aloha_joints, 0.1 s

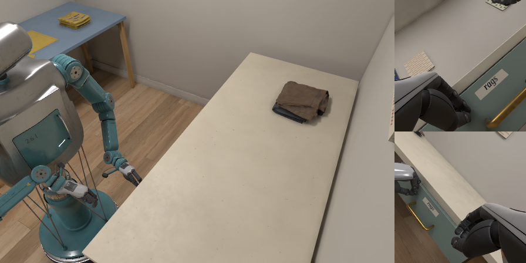R joints 20 30 -75 127 -26 -77 66, 331 -42 802, 24 7 -97, 94 25 24, 9, tips 19 48 121, 21 72 125, 4 72 125. L joints 2 29 -53 80 -114 -51 142, 419 163 723, 81 -15 -57, -56 11 -82, 0, tips 15 -37 124, 21 -47 124, 5 -43 122. Torso joints 310. Base. Camera 1037 -358 1852, -36 61 -71, 86 51 0
[0.041, 0.509, -0.918, 1.392, -1.981, -0.886, 2.471, 0.00, 0.015, -0.037, 0.124, 0.021, -0.047, 0.124, 0.005, -0.043, 0.122, 0.351, 0.527, -1.307, 2.215, -0.446, -1.351, 1.154, 0.09, 0.019, 0.048, 0.121, 0.021, 0.072, 0.125, 0.004, 0.072, 0.125, 0.310, 0.000, 0.000, 0.000]

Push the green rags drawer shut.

[0.069, 0.503, -0.915, 1.366, -1.975, -0.872, 2.488, 0.00, 0.015, -0.042, 0.122, 0.021, -0.049, 0.125, 0.004, -0.050, 0.125, 0.353, 0.525, -1.306, 2.212, -0.443, -1.350, 1.153, 0.10, 0.019, 0.048, 0.120, 0.021, 0.072, 0.125, 0.004, 0.072, 0.125, 0.310, 0.000, 0.000, 0.000]
